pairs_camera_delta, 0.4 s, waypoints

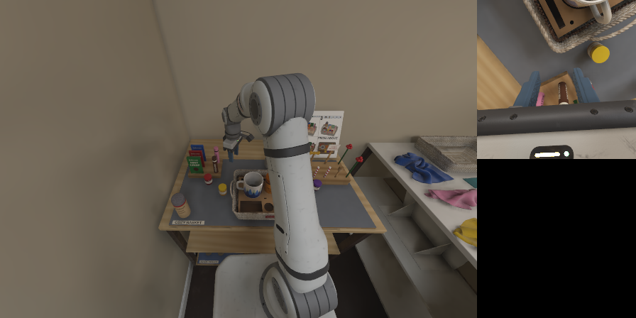R -24 -14 796, 1 72 70, -42 64 -65, 47. Base. Camera 748, 0 -71 -70

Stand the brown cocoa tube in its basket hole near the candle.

position x=-107 y=-19 z=+45 rotation rx=-0.1 ry=-6.3 rz=-5.7 | base forward=+0 left=+0 turn_left=+0.0
